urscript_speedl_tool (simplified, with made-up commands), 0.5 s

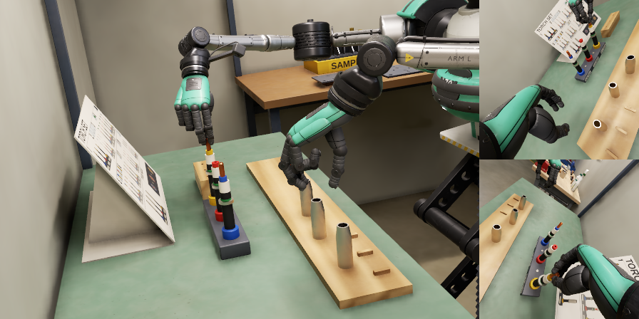R -115 350 1196, 1 100 0, -8 0 -100, 1, tips 15 37 124, 24 54 125, 7 54 125, -10 40 61, -21 39 55. L 83 340 851, 0 100 -1, 95 -1 -31, 34, tips 15 -22 124, 24 -71 125, 6 -71 125, -10 -40 66, -21 -39 59. Base. Camera 519, -4 32 95, 99 12 0

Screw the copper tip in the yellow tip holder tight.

right: speedl(in_tool([0.003, -0.001, 0.003, 0.00, -0.02, 1.62]), a=5)
right: rq_move(255)
right: set_thumb([0.002, 0.006, -0.003])
right: set_index([0.000, -0.006, -0.001])
right: set_middle([-0.001, -0.005, -0.001])
right: set_ring([-0.001, 0.002, -0.006])
right: set_little([-0.001, 0.002, -0.005])
left: speedl(in_tool([0.000, 0.000, 0.000, 0.00, 0.00, 0.00]), a=5)
left: rq_move(164)
left: set_thumb([0.000, 0.000, 0.000])
left: set_index([0.000, 0.000, 0.000])
left: set_middle([0.000, 0.000, 0.000])
left: set_ring([0.000, 0.000, 0.000])
left: set_little([0.000, 0.000, 0.000])
set_base([0.000, 0.000, 0.000])
